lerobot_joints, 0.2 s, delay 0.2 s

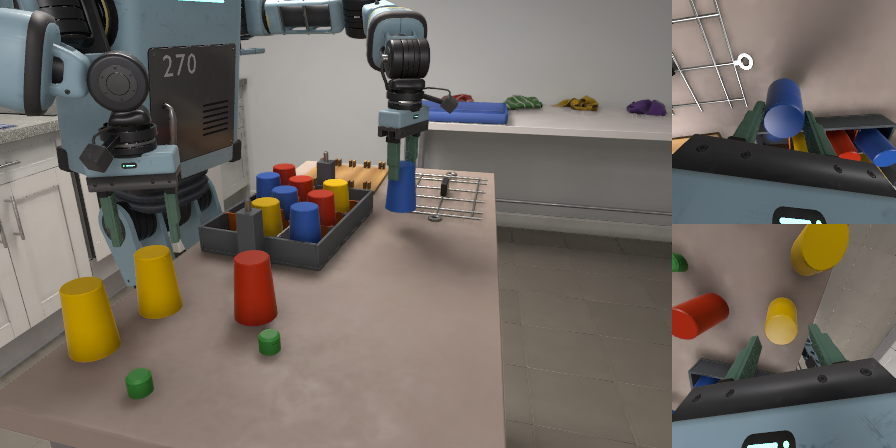R joints 111 83 -121 128 -100 75 -79, 299 -385 117, 0 1 -100, -82 -57 -1, 67. L joints 101 12 -109 71 -81 73 -134, 521 61 123, 0 0 -100, -20 -98 0, 53. Torso joints 517. Base. Camera 817 -834 386, -41 83 -37, 90 44 -1
{"right_j1.pos": 111.2, "right_j2.pos": 83.1, "right_j3.pos": -121.1, "right_j4.pos": 128.4, "right_j5.pos": -99.5, "right_j6.pos": 74.9, "right_j7.pos": -79.0, "right_grip.pos": 61, "left_j1.pos": 100.6, "left_j2.pos": 12.2, "left_j3.pos": -109.4, "left_j4.pos": 71.5, "left_j5.pos": -81.2, "left_j6.pos": 73.1, "left_j7.pos": -134.2, "left_grip.pos": 48, "t1.pos": 516.6, "forward.pos": 0.0, "left.pos": 0.0, "turn_left.pos": 0.0}

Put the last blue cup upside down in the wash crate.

{"right_j1.pos": 111.3, "right_j2.pos": 83.2, "right_j3.pos": -121.0, "right_j4.pos": 128.5, "right_j5.pos": -99.5, "right_j6.pos": 74.9, "right_j7.pos": -78.9, "right_grip.pos": 61, "left_j1.pos": 107.1, "left_j2.pos": 22.1, "left_j3.pos": -110.9, "left_j4.pos": 98.9, "left_j5.pos": -83.5, "left_j6.pos": 71.4, "left_j7.pos": -123.3, "left_grip.pos": 44, "t1.pos": 516.3, "forward.pos": 0.0, "left.pos": 0.0, "turn_left.pos": 0.0}
